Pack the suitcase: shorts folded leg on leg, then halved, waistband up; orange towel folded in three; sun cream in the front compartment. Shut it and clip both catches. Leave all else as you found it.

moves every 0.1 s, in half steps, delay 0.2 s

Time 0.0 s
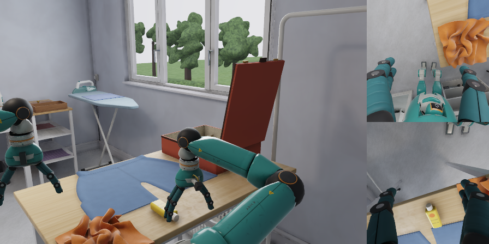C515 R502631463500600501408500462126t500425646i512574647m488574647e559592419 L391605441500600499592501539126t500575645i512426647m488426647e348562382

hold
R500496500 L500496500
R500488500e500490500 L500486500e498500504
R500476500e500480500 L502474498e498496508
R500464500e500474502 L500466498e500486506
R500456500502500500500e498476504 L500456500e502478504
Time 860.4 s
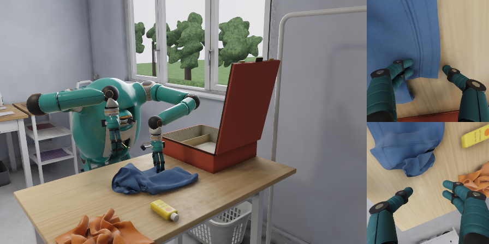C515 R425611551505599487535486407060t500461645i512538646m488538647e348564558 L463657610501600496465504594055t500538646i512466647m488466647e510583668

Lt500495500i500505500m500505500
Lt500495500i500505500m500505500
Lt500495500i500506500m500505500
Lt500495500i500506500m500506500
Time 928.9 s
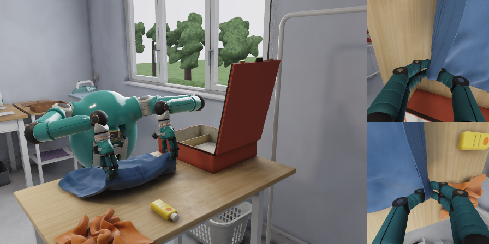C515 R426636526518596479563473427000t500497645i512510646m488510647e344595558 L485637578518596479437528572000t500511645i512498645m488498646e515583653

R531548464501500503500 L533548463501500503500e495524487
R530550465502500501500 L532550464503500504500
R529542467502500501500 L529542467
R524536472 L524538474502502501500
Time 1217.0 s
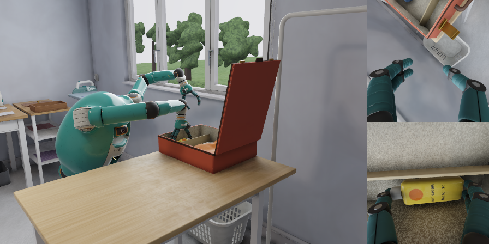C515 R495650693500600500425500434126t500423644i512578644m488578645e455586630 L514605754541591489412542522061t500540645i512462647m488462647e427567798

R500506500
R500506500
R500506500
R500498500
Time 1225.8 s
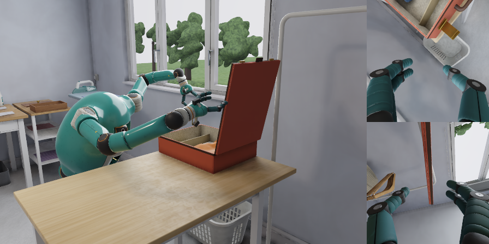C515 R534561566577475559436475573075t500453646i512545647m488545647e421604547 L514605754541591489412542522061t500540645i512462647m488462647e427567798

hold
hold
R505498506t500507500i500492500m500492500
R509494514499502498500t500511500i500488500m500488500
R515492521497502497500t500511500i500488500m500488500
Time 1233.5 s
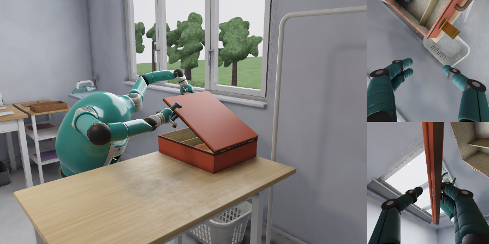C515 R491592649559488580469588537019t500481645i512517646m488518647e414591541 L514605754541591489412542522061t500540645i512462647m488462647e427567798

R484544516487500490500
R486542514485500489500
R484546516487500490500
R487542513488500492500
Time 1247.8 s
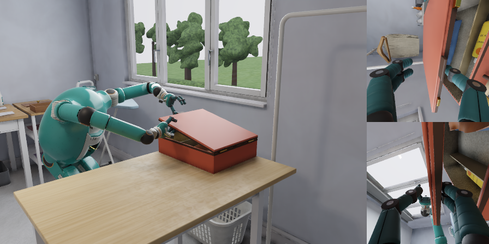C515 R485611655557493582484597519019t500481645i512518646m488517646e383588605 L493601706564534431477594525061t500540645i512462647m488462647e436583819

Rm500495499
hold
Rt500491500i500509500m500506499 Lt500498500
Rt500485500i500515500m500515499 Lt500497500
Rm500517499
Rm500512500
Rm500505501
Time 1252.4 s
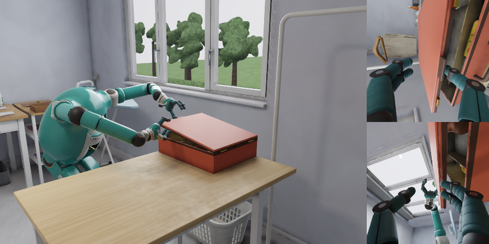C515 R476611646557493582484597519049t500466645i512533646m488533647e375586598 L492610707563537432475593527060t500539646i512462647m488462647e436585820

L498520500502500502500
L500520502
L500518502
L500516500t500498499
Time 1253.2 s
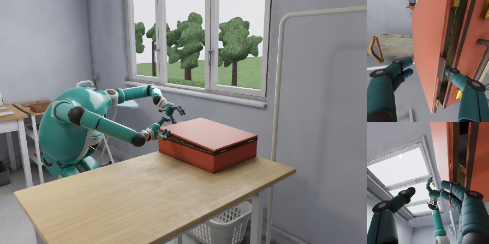C515 R476611646557493582484597519049t500466645i512533646m488533647e375586598 L492618708563539432474592528060t500539645i512462647m488462647e437588820

L500512500
L500510500
L500508500500500502500
L500506500
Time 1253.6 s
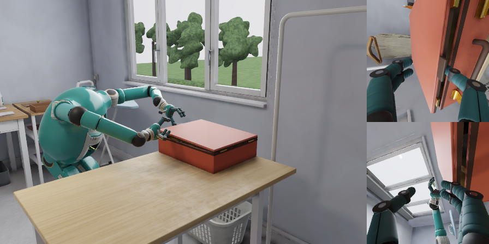C515 R476611646557493582484597519049t500466645i512533646m488533647e375586598 L492621708562539432473592529060t500539645i512462647m488462647e437590820

L500506500
L500506500502500500500
L500504500
L500504500
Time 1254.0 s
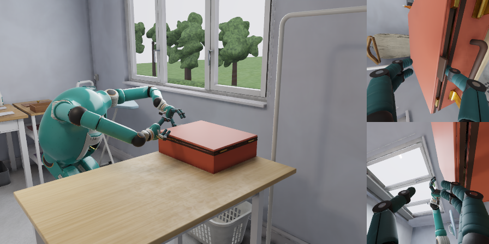C515 R476611646557493582484597519049t500466645i512533646m488533647e375586598 L492623708562540433472592529060t500539645i512462647m488462647e437590819

L500504500t500498501
L500504500
L500504500
L500504500t500497500
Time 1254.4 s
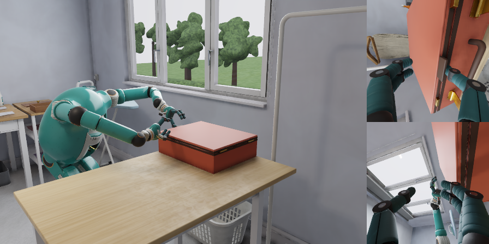C515 R476611646557493582484597519049t500466645i512533646m488533647e375586598 L492624708562540433473591530061t500540646i512462647m488462647e437591819

L500504500
L500506500
L500506500t500498499
L500506500t500500499
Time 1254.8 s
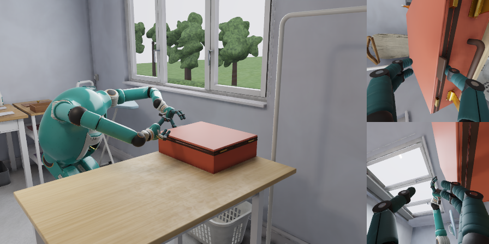C515 R476611646557493582484597519049t500466645i512533646m488533647e374586598 L492624708562540433473591530059t500538646i512462647m488462647e437591819

L500504500t500502500
L500504500t500502500
L500504500
hold
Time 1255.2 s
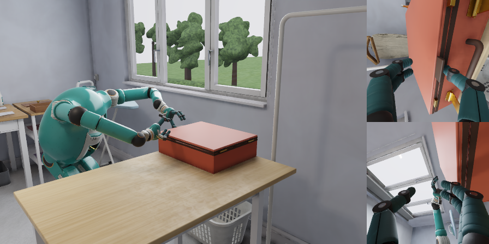C515 R476611646557493582484597519049t500466645i512533646m488533647e375586598 L492626708562540433473591530059t500538645i512462647m488462647e437592819

hold
hold
R498498500498506498500t500505500i500495500m500495500 L496502504
R498496500498512498500 L491502509500502502500
R496492498496518496500t500505500m500495500 L485500513500504502500
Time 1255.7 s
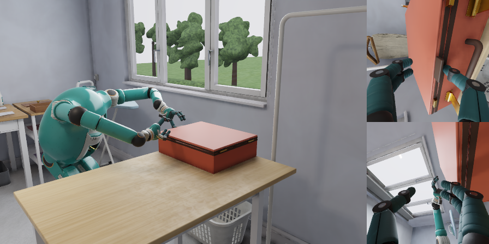C515 R476611646558494581485597518048t500467645i512532646m488532647e374585598 L491626708562541433472591530060t500539645i512462647m488462647e437592820

R496490498494524497500t500505500i500495500m500495500 L481500518502504500500
R496490500494526497500t500505500i500495500m500495500 L479502518502504500500
R496490500494526495500t500505500m500495500 L479502516500504500500
R498492500494526495500t500505500i500495500m500495500 L481502514500504500500
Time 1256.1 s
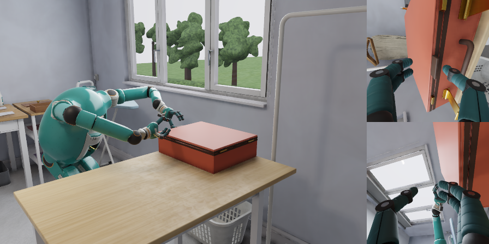C515 R476609645569495572490598517036t500473645i512527646m488527647e366584593 L488626711560541432473591531060t500539645i512462647m488462647e434590823

R498492500494526497500t500505500i500496500m500495500 L481502512502504502500
R498492500494526497500t500505500i500496500m500495500 L481502512502504502500
R498492500494526495500t500505500i500496500m500495500 L483502509500504500500
R498494500494522495500t500505500i500496500m500495500e479542490 L485502507500504500500
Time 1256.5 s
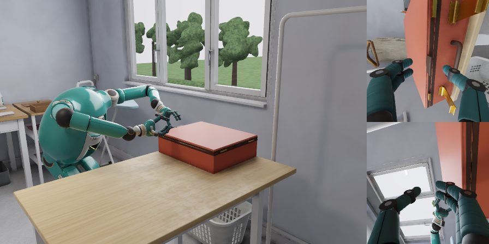C515 R475607645583495555497599513023t500480645i512521646m488520647e360588590 L483627714557542430473591533060t500539645i512462647m488462647e431588827

R498494502494518497500t500505500i500496500m500495500 L486502505
R500494502494518497500t500505500i500496500m500495500 L486502503500504502500
R500494502494522495500t500505500i500496500m500495500 L486504503500504502500
R502496500494526495500t500505500i500496500m500495500 L484506503502504500500
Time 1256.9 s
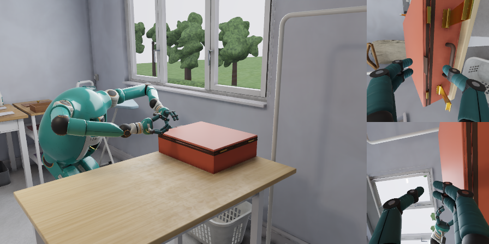C515 R475606645591495542501600509012t500486645i512516646m488514647e357592588 L480627716555543428474590534060t500539645i512462647m488462647e429587829

R502498498494528497500t500505500i500496500m500495500 L480506502502506500500
R502498498494528498500t500505500i500495500m500495500 L478508500
R504496500494526502500t500504500i500495500m500495500 L478508498500504502500
R506496502495524508500t500503500i500495500m500495500 L476508496500506502500
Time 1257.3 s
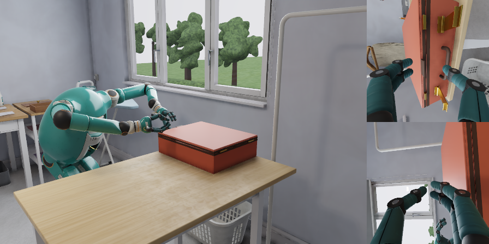C515 R475605645596493526506600504002t500491645i512512646m488509647e361585590 L476628716553543427475590535060t500539645i512462647m488462647e428587830

R510496503497522514500i500495500 L476508496502506500500
R515496507499522518500i500499500m500499500 L477508494502504500500
R519496510501522518500t500506498i500497499m500495498 L477510492502504502500
R521496512501522518500t500510495i500494497m500492496 L477510490500506502500
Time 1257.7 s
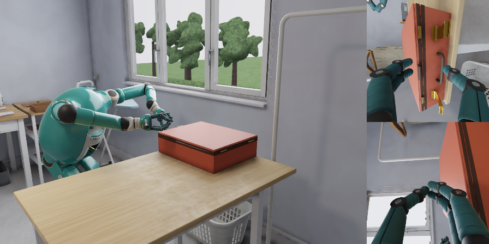C515 R477604645600501509499600501000t500494646i512507647m488505647e367578594 L471630715550544426476590537060t500539645i512462647m488462647e428587830

R525496514499522518500t500513494i500491496m500489495 L479510490500506500500
R525496516499522518500t500505497i500496498m500494497 L479508490502504500500e507502493
R525496516501522518500t500501500i500501500m500498499 L481508488502504500500e509502491
R525496516501520518500t500500499 L483508485
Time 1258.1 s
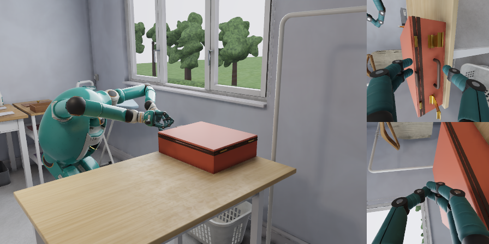C515 R483604648598516490484599503000t500498644i512505646m488504646e376571603 L465632713547545424476589539060t500539645i512462647m488462647e429588829

R523500516500518520500t500501499i500499500 L481510484500502502500
R523496514502514520500t500502499 L480508482e511528489
R521502514504506524500i500499500 L480508480e513538485
R521506514504498526500 L480510478e513542487
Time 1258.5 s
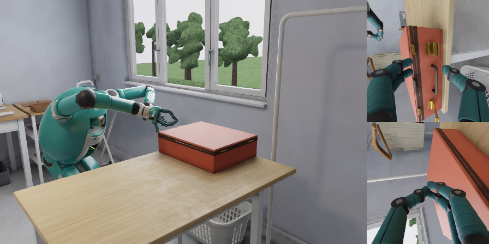C515 R487603650594528479472596506000t500496645i512506646m488504646e384565612 L462634710545546423477589539060t500539645i512462647m488462647e431592827

R519508512504496526500 L482508479
R521514512506498528500 L484508481
R521518514506498528500 L489506483
R521522514506496526500 L493508487
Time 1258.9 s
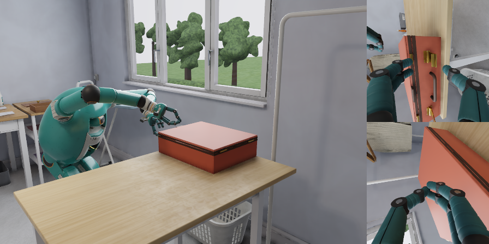C515 R492606653586546480455589509000t500496645i512506646m488504646e388562618 L458636705545546423477589539060t500539645i512462647m488462647e434599824

R521524514506496526500t500502499 L499506490
R521528514506496528500 L505506490
R523530516504496526500 L511504487
R521532516504496526500 L515504485
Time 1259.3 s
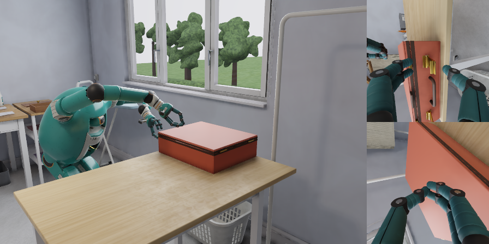C515 R497612657574566486435575512000t500496645i512506646m488504646e393563625 L457637702545546423476589539060t500539645i512462647m488462647e436602821

R519532514504498524500 L515504483
R517526513504498520500 L513504483
R513520509503498514500 L511502489
R506512505503498508500 L507502491
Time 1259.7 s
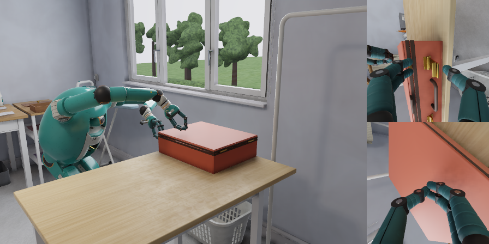C515 R501618660562577489424563513000t500496645i512506646m488504646e399568633 L460638699545546423476589539060t500539645i512462647m488462647e438604818

R502506502
hold
hold
hold
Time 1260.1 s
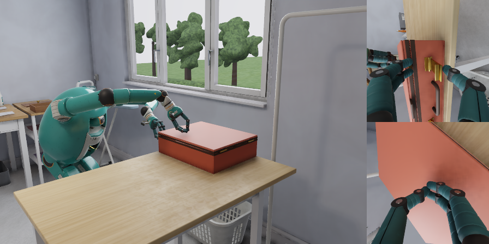C515 R502621661558581491420559512000t500496645i512506646m488504646e400570635 L461639697545546423476589539060t500539645i512462647m488462647e438605817

R500504500
R500508500
R500512500
R500512500
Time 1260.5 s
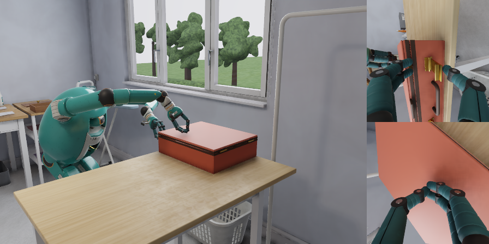C515 R502622661558581491420559513000t500496645i512506646m488504646e401570635 L461638697545546423476589539060t500539645i512462647m488462647e438605817

R500512500t500501499
R500510500
R500510500
R500512500
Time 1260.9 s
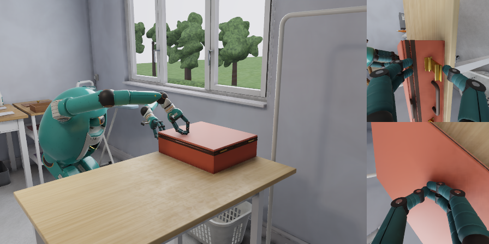C515 R502624661559581491420559513000t500496645i512506646m488504646e401572635 L461639697545546423476589539060t500539645i512462647m488462647e438605817

R500514500
R500516500
hold
Rt500503499
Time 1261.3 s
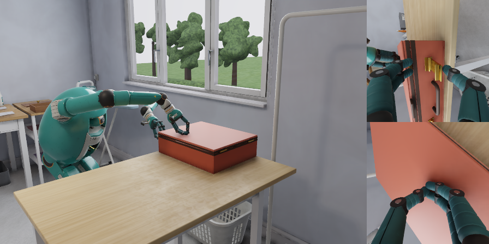C515 R502625661559580491421559512000t500495645i512503645m488502645e401572635 L461638697545546423476589539060t500539645i512462647m488462647e438605817

hold
Rt500503499
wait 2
R502516500m500501500 L504494498
L506490498
L506486498
L504484498
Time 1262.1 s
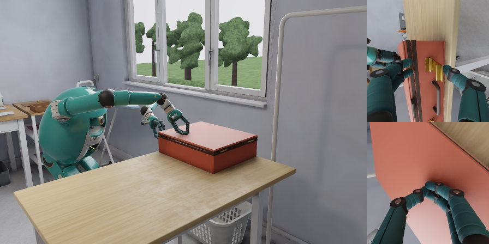C515 R502625661559580491421559512000t500495645i512503645m488502645e401572635 L461637697545546423477589539060t500539645i512462647m488462647e439604816

Rt500502499 L504482498
L504482498
L504482498
L506480496
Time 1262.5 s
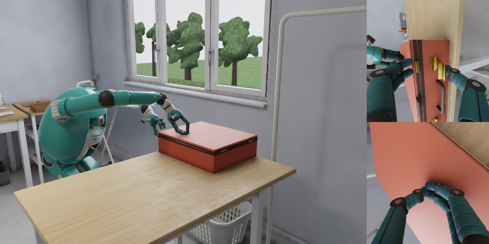C515 R502625661559580491421559512000t500494645i512503645m488502645e401572635 L462633697545546423476589539060t500539645i512462647m488462647e439601816

L507480493
L509480491
L509482491
L509486491
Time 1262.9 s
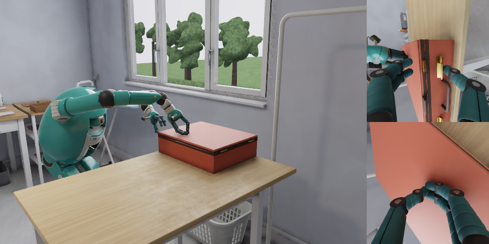C515 R502625661559580491420559512000t500494645i512503645m488502645e401572635 L463628695545546423477589539060t500539645i512462647m488462647e440599815

L509486491
L509488491
L509490491
L509492491
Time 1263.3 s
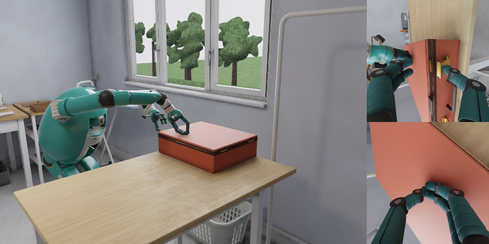C515 R502625661559580491420559512000t500494645i512503645m488502645e401572635 L465626693545546423477589539060t500539645i512462647m488462647e441597813

L507496493
L506498496
Rt500502499
hold
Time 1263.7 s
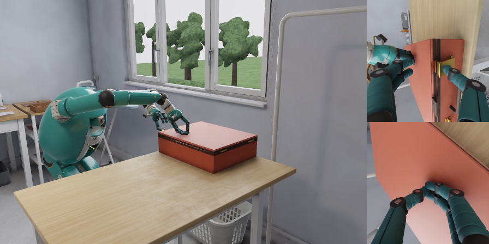C515 R502625661559580491420559512000t500494645i512503645m488502645e401572635 L466624692545546424477589539060t500539645i512462647m488462647e442597812

hold
Rm500502501
hold
L504502500t500499501
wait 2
Lt500499500
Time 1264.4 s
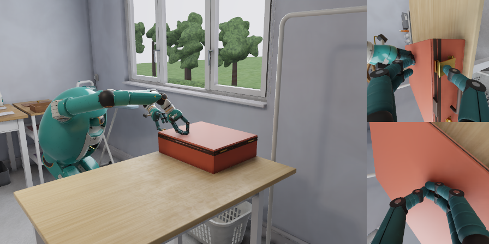C515 R502625661559580491421559512000t500494645i512503645m488502645e401572635 L466624692545546423477589539060t500539646i512462647m488462647e442597812

hold
Lt500500499
L504500496
L503500494
L505498494498500498500
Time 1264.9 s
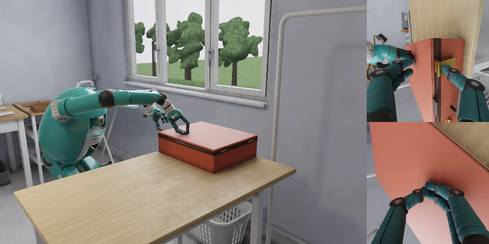C515 R502625661559580491421559512000t500494645i512503645m488502645e401572635 L466624692545546424477589539060t500539645i512462647m488462647e442597812

L506498496
Rt500501499 L506498496500500500500
L506498496
L506498496
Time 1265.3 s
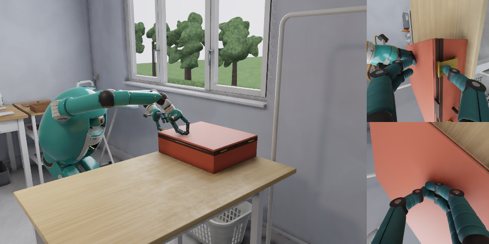C515 R502625661559580491421559512000t500494645i512503645m488502645e401572635 L467624691546545423477589539060t500539645i512462647m488462647e442597811

Rt500502499 L506500496
hold
L504500498
L504500496
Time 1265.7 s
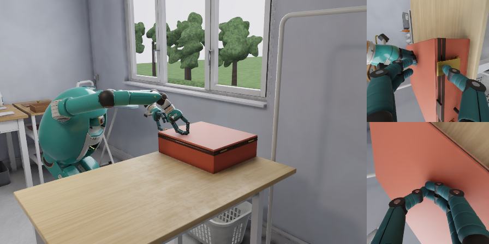C515 R502625661559580491420559512000t500494644i512502645m488502645e401572635 L468623690546545423477589539060t500539645i512462647m488462647e443597810

L504500496
L504500498
L504500498
L506500498e502494496
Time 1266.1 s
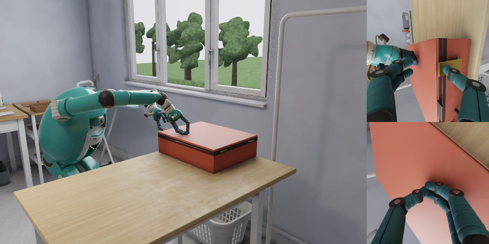C515 R502625661559580491420559512000t500494644i512502645m488502645e401572635 L468623690546545423477589539060t500539645i512462647m488462647e443597809

L506500498e502494496
Le500498500
hold
L504502498
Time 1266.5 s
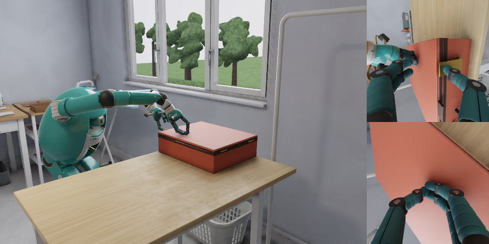C515 R502625661559581491420559512000t500494644i512502645m488502645e401572635 L468623689545545423477589539061t500540645i512462647m488462647e443596809

L504502498
L504502500t500499501
L499502508
L492502521
L489504533500498500500
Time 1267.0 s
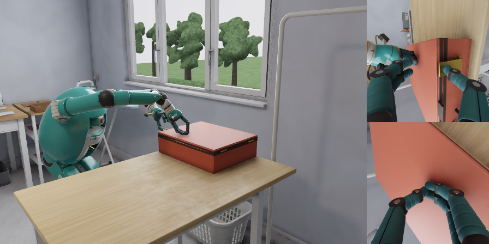C515 R502625661559580491421559512000t500494644i512502645m488502645e401572635 L468623690546545423477589539060t500539646i512462647m488462647e443596810

L489506541500496500500
L498506544500494500500t500500499
L508508546500492500500
L518508547500490500500
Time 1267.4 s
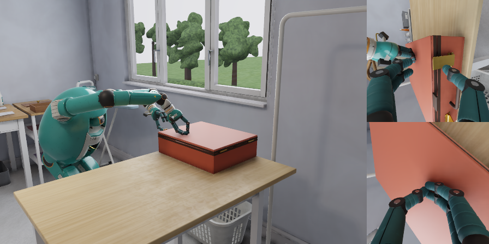C515 R502625661559580491421559512000t500494644i512502645m488502645e401572635 L466624699548545425476589538060t500539646i512462647m488462647e439594817

L526510548500490500500
L530510550500490500500
L534510549500490500500
L534512549500490500500
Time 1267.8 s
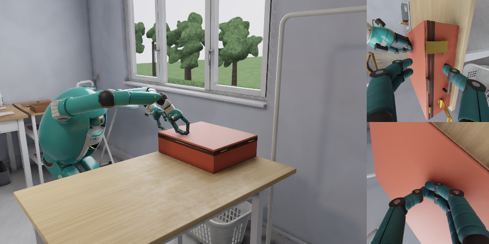C515 R502625661559580491421559512000t500494644i512502645m488502645e401572635 L470625708553545428474589537060t500539645i512462647m488462647e433592825

L534512547500490502500
L532512546500490502500
L532514544500488500500
L532516544500488500500
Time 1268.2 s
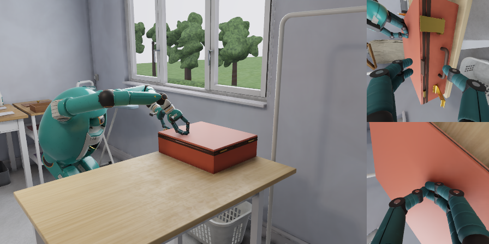C515 R502625661559580491421559512000t500494644i512502645m488502645e401572635 L477627719558545432471589534060t500539645i512462647m488462647e427588831

L532516542500488500500
L532516542500488500500
L533516541500488500500
L533518539500488500500
